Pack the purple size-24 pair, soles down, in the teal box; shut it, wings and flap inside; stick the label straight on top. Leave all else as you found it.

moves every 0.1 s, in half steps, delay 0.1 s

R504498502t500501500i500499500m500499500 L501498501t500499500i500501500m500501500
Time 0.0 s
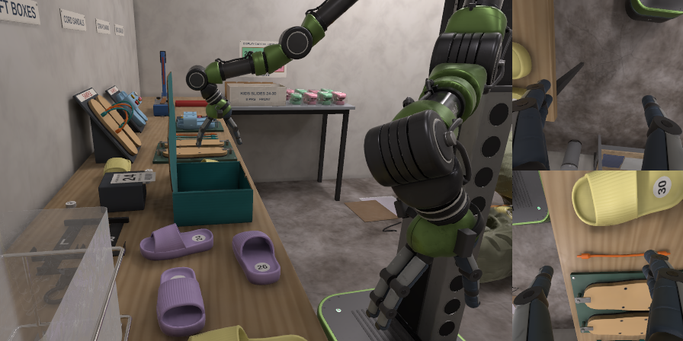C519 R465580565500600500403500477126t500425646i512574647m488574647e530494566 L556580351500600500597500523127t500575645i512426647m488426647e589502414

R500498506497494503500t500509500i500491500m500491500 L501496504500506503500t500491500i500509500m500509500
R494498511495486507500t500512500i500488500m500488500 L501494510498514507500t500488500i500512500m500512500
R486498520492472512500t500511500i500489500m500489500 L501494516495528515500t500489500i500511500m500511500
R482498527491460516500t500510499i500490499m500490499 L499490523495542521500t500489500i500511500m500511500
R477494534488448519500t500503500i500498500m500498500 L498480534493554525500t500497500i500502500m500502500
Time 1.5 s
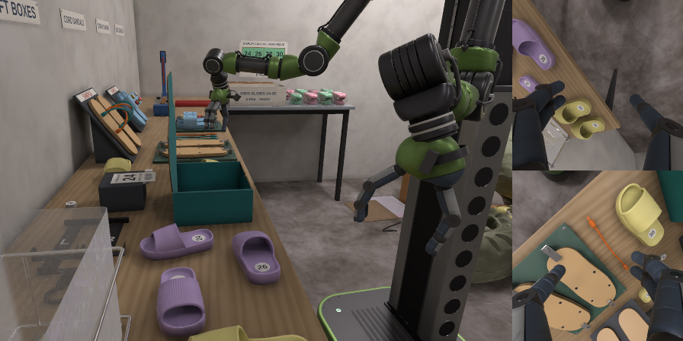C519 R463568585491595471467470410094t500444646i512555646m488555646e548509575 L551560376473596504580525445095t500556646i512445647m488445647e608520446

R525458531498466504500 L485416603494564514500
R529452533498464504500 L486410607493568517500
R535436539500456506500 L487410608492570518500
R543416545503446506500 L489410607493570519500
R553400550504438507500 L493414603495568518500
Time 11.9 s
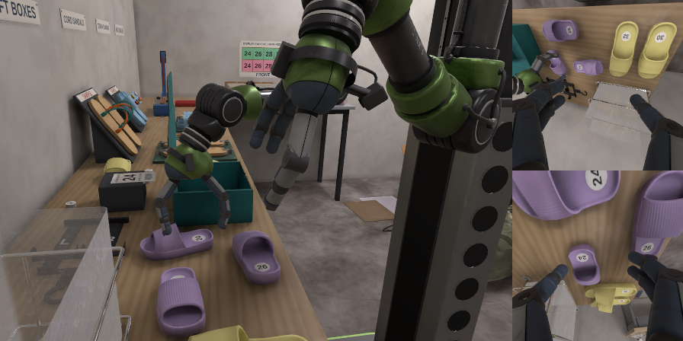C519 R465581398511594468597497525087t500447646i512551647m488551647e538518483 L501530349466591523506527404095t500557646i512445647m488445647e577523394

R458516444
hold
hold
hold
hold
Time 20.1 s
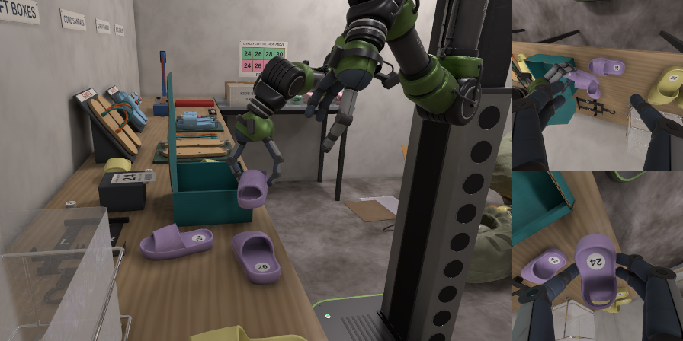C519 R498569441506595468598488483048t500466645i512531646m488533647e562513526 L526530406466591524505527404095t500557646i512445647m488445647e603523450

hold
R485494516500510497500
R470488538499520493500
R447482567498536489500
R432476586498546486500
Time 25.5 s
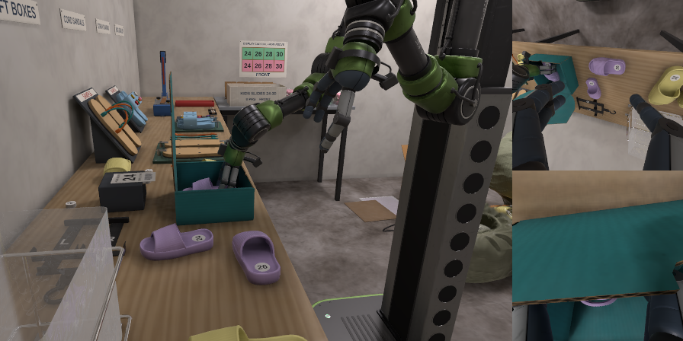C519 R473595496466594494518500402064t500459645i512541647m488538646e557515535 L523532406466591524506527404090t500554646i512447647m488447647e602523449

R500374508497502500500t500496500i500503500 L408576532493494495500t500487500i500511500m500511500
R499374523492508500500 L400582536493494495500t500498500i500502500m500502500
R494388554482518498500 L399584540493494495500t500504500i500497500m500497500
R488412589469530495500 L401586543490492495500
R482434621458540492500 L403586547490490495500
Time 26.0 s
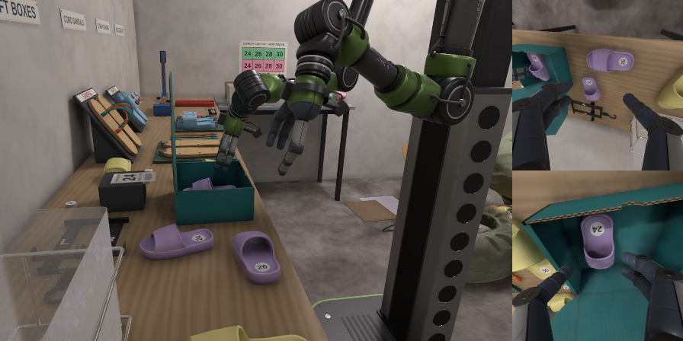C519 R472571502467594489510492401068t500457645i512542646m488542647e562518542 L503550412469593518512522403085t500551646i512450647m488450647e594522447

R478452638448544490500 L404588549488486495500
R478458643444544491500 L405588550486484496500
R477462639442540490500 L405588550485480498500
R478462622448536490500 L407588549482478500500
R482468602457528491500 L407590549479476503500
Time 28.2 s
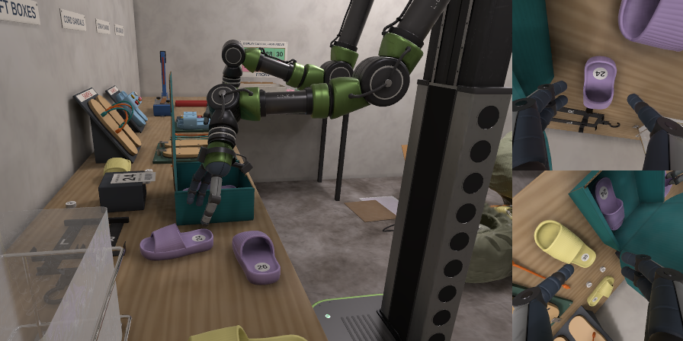C519 R465559537466583456472447420068t500457645i512542646m488542647e563520557 L468582430468594488535500406088t500553646i512449647m488449647e565514452

L490554492500498500500
L485572489
L481574490t500497500i500503500m500503500
L481568490t500490500i500511500m500511500
L482560492t500490500i500511500m500511500
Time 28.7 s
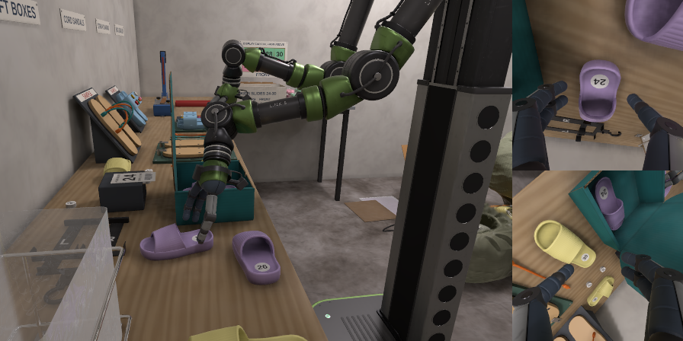C519 R465559537466583456472447420068t500457645i512542646m488542647e563520557 L464596428468594488536500407077t500547646i512454647m488454647e556509451

L489540494t500490500i500511500m500511500
Lt500489500i500512500m500512500
Lt500499500i500501500m500501500
Lt500497499i500502500m500502500
R501498499 Lt500494498i500504499m500504499
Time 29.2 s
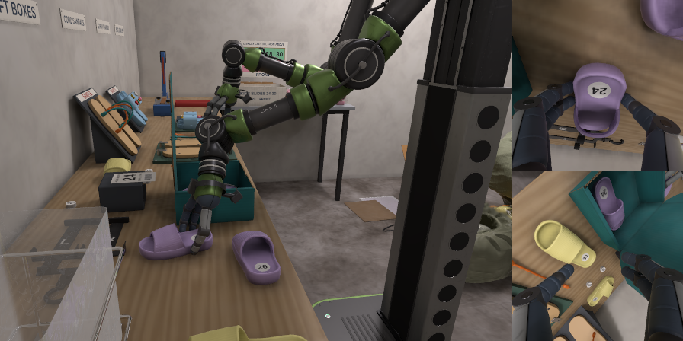C519 R465559537466583456472447420068t500457645i512542646m488542647e563520557 L463600427468594488536500407065t500542646i512461647m488460647e550505451

L504502499t500492498i500505499m500506499
Lt500493499m500506499
Lt500491499i500508499m500509499
Li500509500m500509499
Lm500509499
Lm500509499
hold
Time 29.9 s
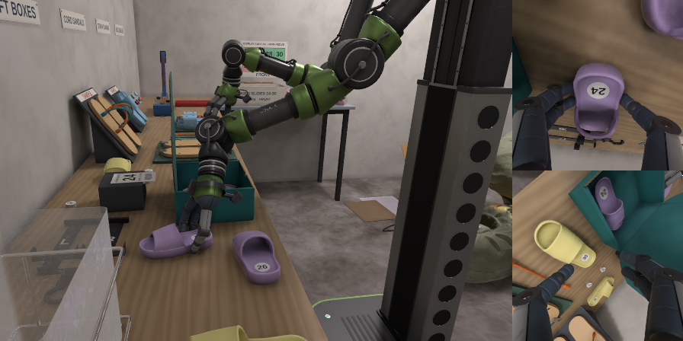C519 R465559537466583456472447420068t500457645i512542646m488542647e563520557 L463600427468594488536501407059t500538645i512463646m488462646e550505451

hold
L504474499
L506446497t500492499i500509499m500509499
L507414499
L518398500499500501500
L544398501497500503500
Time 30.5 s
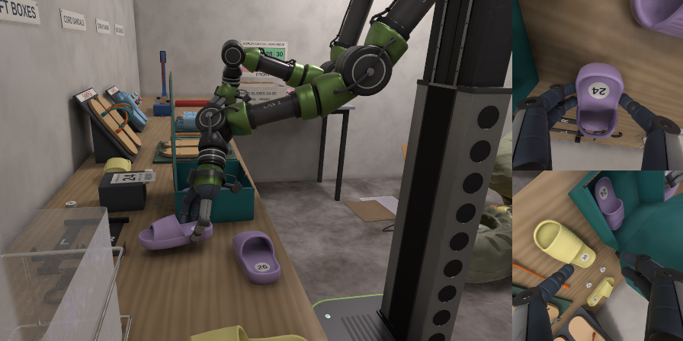C519 R465559536466583456472447420068t500457645i512542646m488542647e563520557 L463590427468594488536500407056t500537645i512465646m488465646e557510451

L572404505496502504500
L594414518497502505500t500491499m500508499
L602418532498504507500
L593424556501506510500
L579430579504506510500
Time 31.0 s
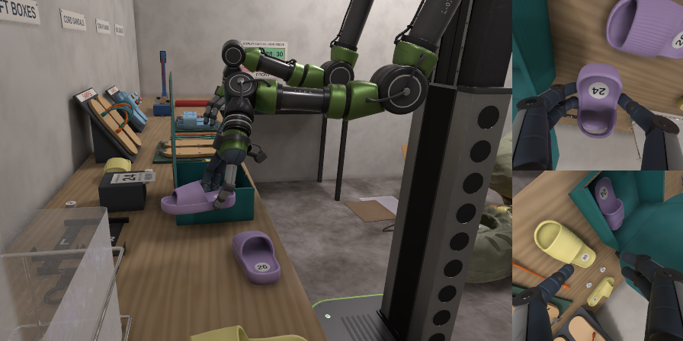C519 R465559536466583456472447420068t500457645i512542646m488542647e563520557 L479572431464592487534500406053t500535645i512466646m488466646e580519452

L557444602505508509500
L533460618505508509500
L506486626504510504500t500492500i500507500m500508499
L486508628503512500500
L466526624500514494500
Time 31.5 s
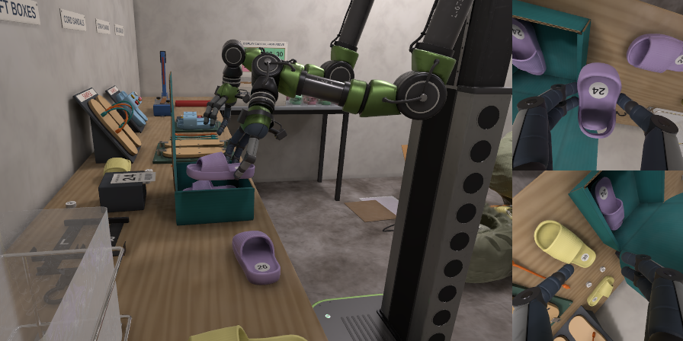C519 R465559536466583456472447420068t500457645i512542646m488542647e563520557 L485565453459591491529504404051t500534645i512467647m488467646e586521456

L455536618498516489500
L452538605496518487500
L457534587498518486500
L471522558
Lt500494499m500506499
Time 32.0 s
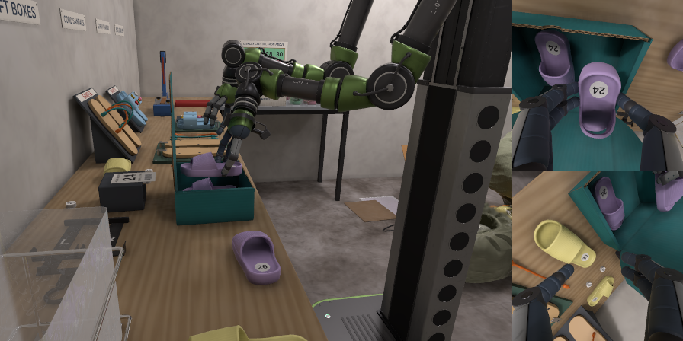C519 R465559537466583456472447420068t500457645i512542646m488542647e563520557 L476572473466594494518500402049t500534646i512468647m488468646e573516464

Lt500495499i500505499
Li500504499m500505499
Lt500496499
Lm500504499
hold
L501504499t500495499m500505499
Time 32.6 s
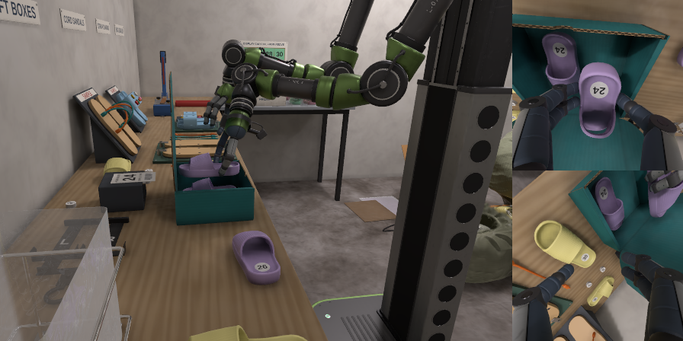C519 R465559537466583456472447420068t500457645i512542646m488542647e563520557 L475573475466594494517500402050t500534645i512468646m488468646e572516464

L504522502500498500500t500494499i500504499
L505544506500496500500t500492499i500506499m500507499
L505568506
L504584504
L503592500t500493499m500506499
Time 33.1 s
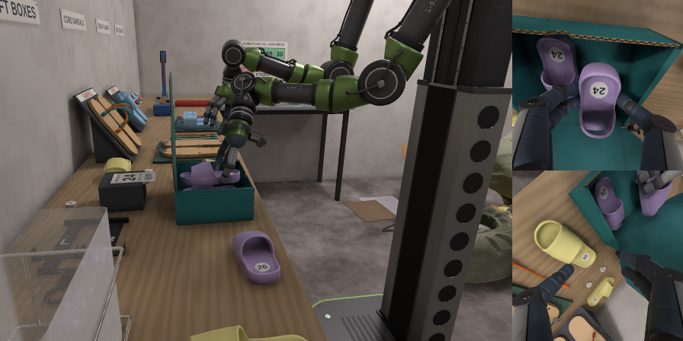C519 R465559537466583456472447420068t500457645i512542646m488542647e563520557 L476582476467594494519500402049t500533645i512468646m488468646e570515465

L503592500
L504578499t500495499i500505499
L504562499t500496500i500504500m500504500
L503540500t500499500i500501500m500501500
L503526500t500501500i500499500m500499500
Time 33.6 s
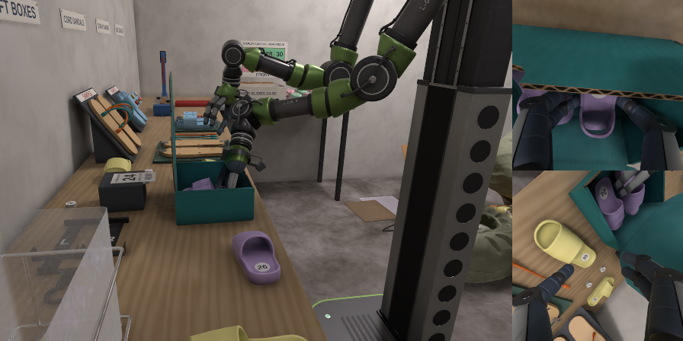C519 R465559537466583456472447420068t500457645i512542646m488542647e563520557 L476598476466594494519500402049t500534645i512468647m488468647e566513467

Lt500502500i500498500m500498500
Lt500503500i500496500m500496500
L503506497t500504500i500495500m500495500
Lt500508500i500490500m500492500
Li500489500m500493500
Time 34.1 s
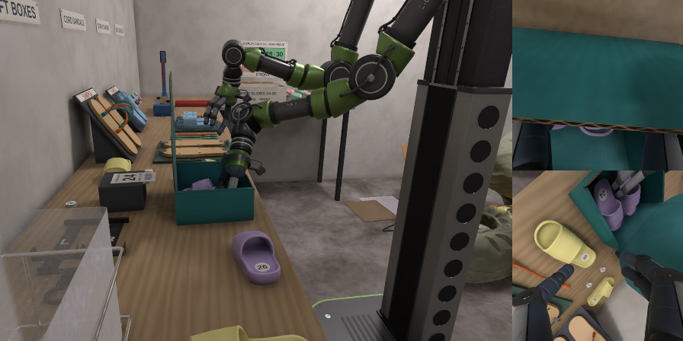C519 R465559537466583456472447420068t500457645i512542646m488542647e563520557 L476599476466594495519501402059t500539645i512464646m488463647e566513467

Li500489500
Lt500504500i500492500
hold
hold
hold
R496498498493508498500t500509500i500492500m500492500 L504468499i500498501
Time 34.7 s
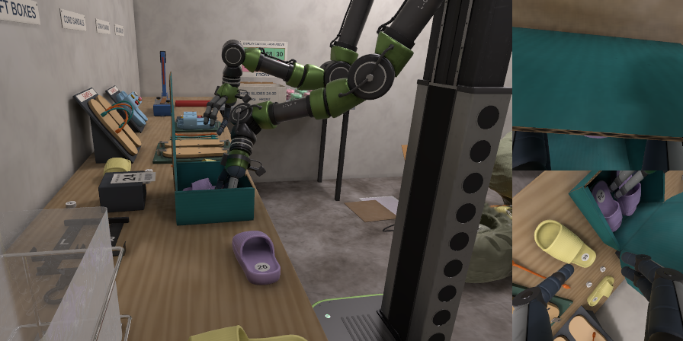C519 R465559537466583456472447420068t500457645i512542646m488542647e563520557 L476599476467594494519500402071t500544646i512455646m488458647e565513467

R489498499485516495500t500502500i500498500m500498500 L503434500i500499501
R480496499474526491500t500506500i500496500m500496500 L501398499i500502500
R473496497467534487500t500505500i500495500m500495500 L503380497t500499500i500504500
R468494497458540484500t500505500 L502374490506494500500i500504500
R462494499454544479500t500505500i500495500m500495500 L505382479514488501500t500496500i500504500m500504500
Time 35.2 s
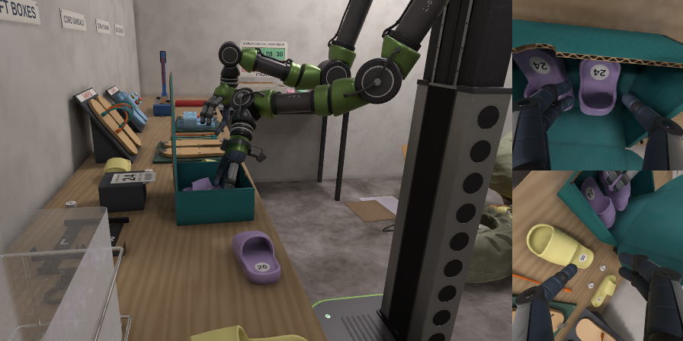C519 R461559536463577449456437437053t500465645i512535647m488535647e559519559 L476581475466594494519501402071t500544646i512456647m488458647e571515465

R462496499452546476500t500501500i500499500m500499500 L506410459528476502500t500488500i500511500m500511500
R459494499450546475500t500505499i500497499m500497499 L510440440540466502500i500512500
R462494499451544472500t500502500i500497500m500497500 L511464428548458503500t500497500i500503500m500502500
R463492501451544472500t500503500 L511474426554454503500t500494499i500506499m500505499
R463492504452542471500t500499500 L512482433558452502500t500499500i500501500m500501500
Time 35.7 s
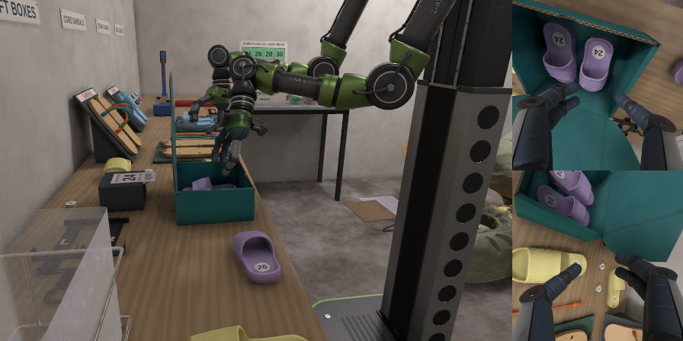C519 R452558536458565437430432477045t500469645i512531646m488531646e550516562 L477569465465593511540525412053t500535646i512465647m488466647e575518458

R464492505452542468500t500499500 L513486440558452502500t500495499i500504499m500504499
R463492506452542468500 L511490447558450502500t500499500i500502500m500501500
R463490506452542465500 L510492454558450499500t500497500i500502500m500502500
R466490507452542465500 L507494456558450499500t500501501m500500501
R466488507454542464500 L504496459557450497500t500501500
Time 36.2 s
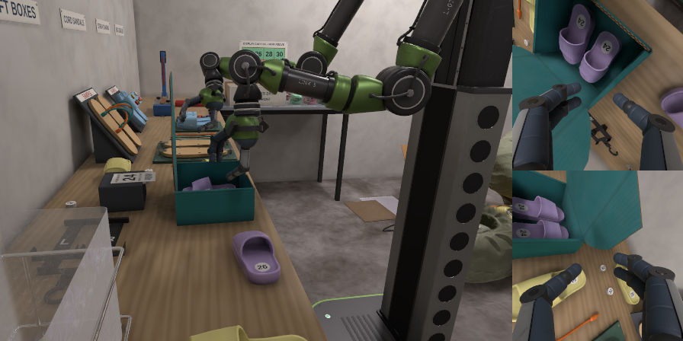C519 R444556537452553431416450520046t500468645i512531647m488531647e542512567 L479567455456584533565555447045t500531645i512469646m488469646e578519450

R467490505454540464500 L502496460557450495500
R467488505455540462500 L499496463556450493500
R469488504457538464500 L495494461557450492500
R470488503459534464500 L492494461556450490500
R476490503465528470500 L488492460556450490500
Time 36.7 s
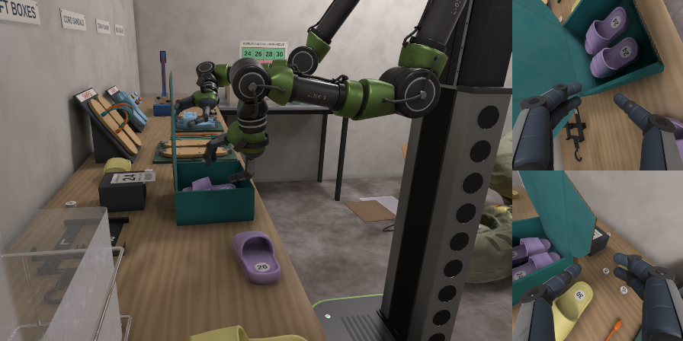C519 R437554538445545430417483554046t500468645i512531647m488531647e537508570 L477566448446570546578563496046t500532645i512469646m488469647e578519444

R483492502472522474500 L484490458554450489500
R490494501481514485500 L478488455554450489500
L476484452556450487500
L473482449557450486500
L468478446556450485500
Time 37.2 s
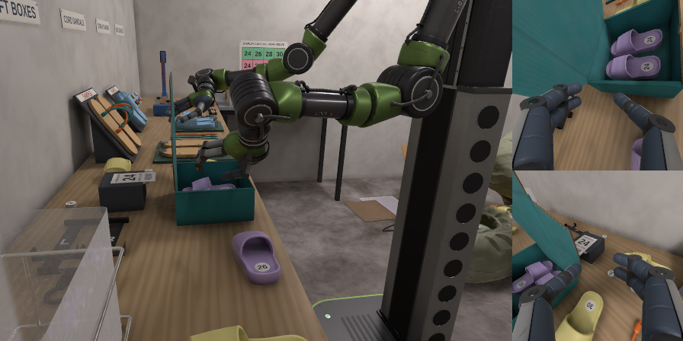C519 R434553538443542429422500563046t500468645i512531647m488531647e534506571 L473563439434557550575548544046t500532645i512469646m488469647e575517438

L462472443556452485500
L455468441556452485500
L449464441556456485500
L445462442552458486500
L449464449545464487500
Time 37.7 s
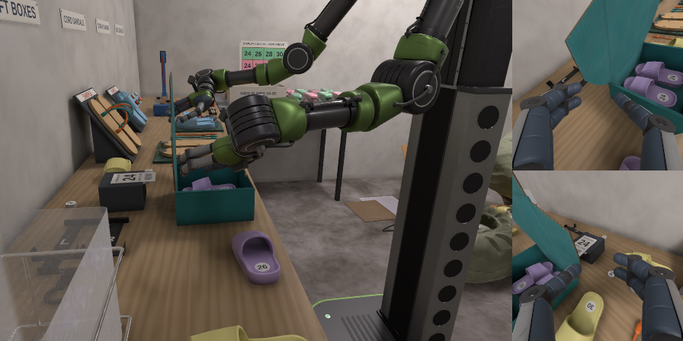C519 R434553538443542429422500563046t500468645i512531647m488531647e534506571 L463557428424546547559516579046t500532645i512469646m488469647e569513430

L460470461536472489500
L474478475524482494500
hold
hold
hold
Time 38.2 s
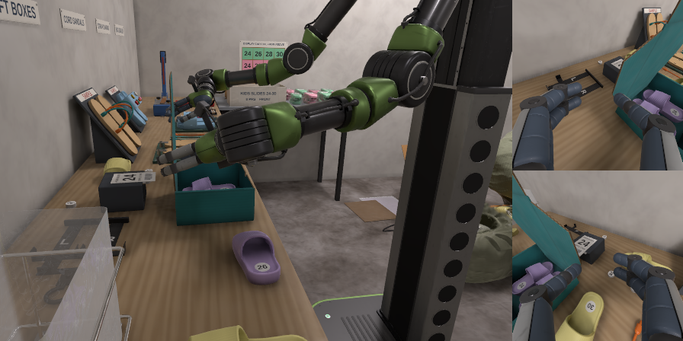C519 R434553538443542429422500563046t500468645i512531647m488531647e534506571 L457553423421542544549500587046t500532645i512469646m488469647e565510427

L503498500
hold
hold
R503498500
L504498502
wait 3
R507496478 L496498525
R511496455 L487498549
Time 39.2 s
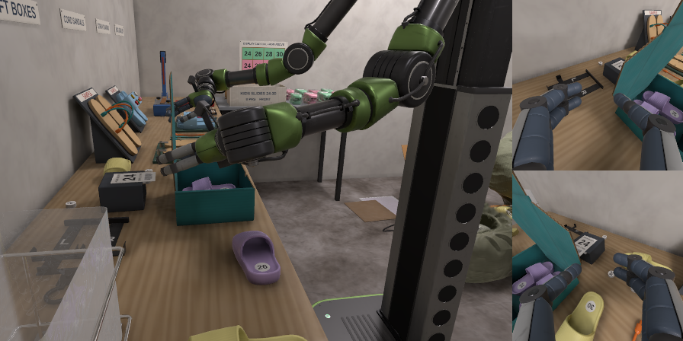C519 R435553538443542429422500563046t500468645i512531647m488531647e535507571 L457553423421542544549500587046t500532645i512469646m488469647e565510427

R515498433500502500500 L483498571
R515498427t500504500i500496500m500496500 L482498575500502500500t500496500i500504500m500505499
R515500430i500495500m500495500 L484498566
R513498440t500504500i500495500m500495500 L487498549t500496500i500505500m500506500
R511498458t500504500i500495500m500495500 L494500529t500496500i500504500m500504500
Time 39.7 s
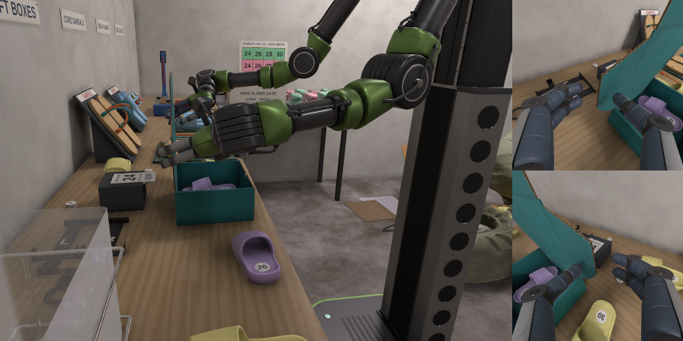C519 R437553525443542430423500563039t500471645i512527647m488527647e540510565 L454553435421542545549500587040t500529645i512472646m488473646e566512432

Rt500504500i500495500m500495500 Lt500496500i500504500m500504500
Rt500504500i500495500m500495500 Lt500496500i500504500m500505500
Rt500504500i500495500m500495500 Lt500496500i500504500m500505500
Rt500504500i500495500m500495500 Lt500496500i500504500m500505500
Rt500504500i500495500m500495500 Lt500496500i500504500m500505500
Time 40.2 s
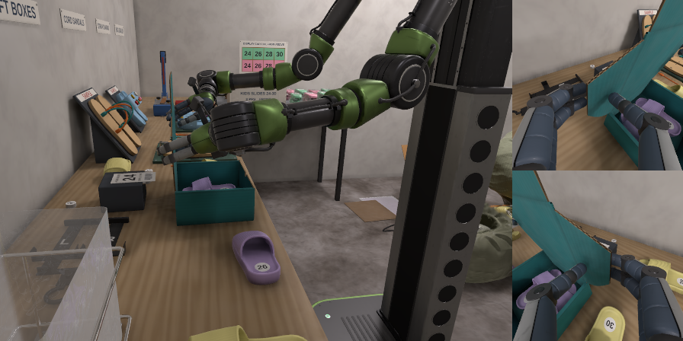C519 R437553521443542430423500563027t500477645i512520647m488521647e540511564 L453553438421542545549500587028t500523645i512478646m488479646e566512433

Rt500504500i500495500m500495500 Lt500496500i500504500m500505500
Rt500504500i500495500m500495500 Lt500496500i500504500m500505500
Rt500504501i500495500m500499500 Lt500496500i500504500m500505500
Rt500504501i500495500 Lt500496500i500504500m500505500
Rt500504500i500495500 Lt500501500i500504500m500505500
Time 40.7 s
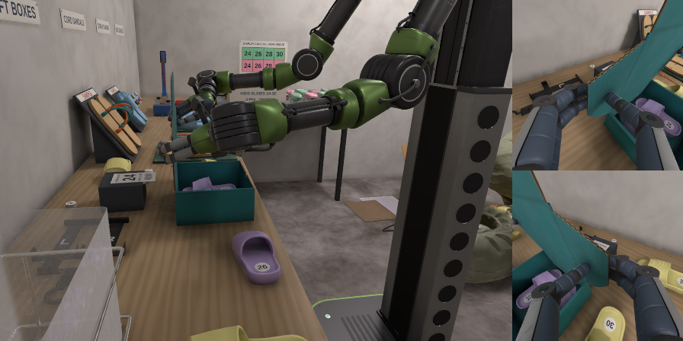C519 R437553521443542430423500563015t500482646i512513647m488516647e540511564 L453553438421542545549500587017t500518645i512483646m488485647e566512433

Rt500506500i500495500 Li500504500m500500499
Rt500501500i500495500 Li500504500m500499499
Ri500495500 Li500504500
Rt500503499i500499500m500497499 Li500504500m500499500
Rt500507497i500498498m500495498 Li500504500
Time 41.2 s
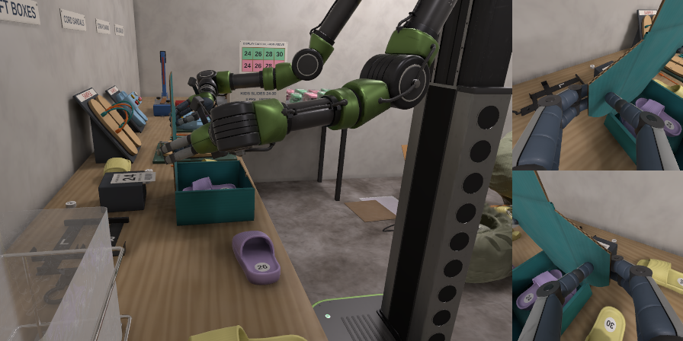C519 R437553521443542430423500563010t500485646i512507647m488518647e540511564 L453553438421542545549500587016t500519645i512489646m488486646e566512433

Rt500510496i500496497m500493497 Li500504500
Rt500510496i500495497m500492497 Li500505500
Rt500508497m500493498 Li500499500
Ri500495498 Lt500496499i500501499m500503499
Lt500493498i500503498m500505498
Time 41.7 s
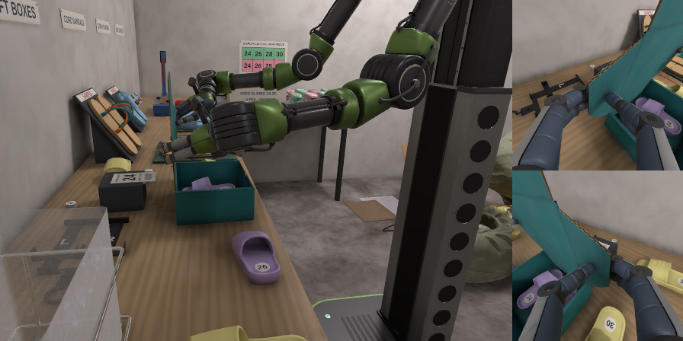C519 R438553521443542430422500563006t500489645i512507646m488516646e540511564 L453553438421542545549500587013t500519645i512493646m488485646e566512433

Lt500492497i500505498m500507498
Lt500495499i500503499m500505499
Lt500496499i500503499m500505499
hold
Lt500495499i500504499m500506498
hold
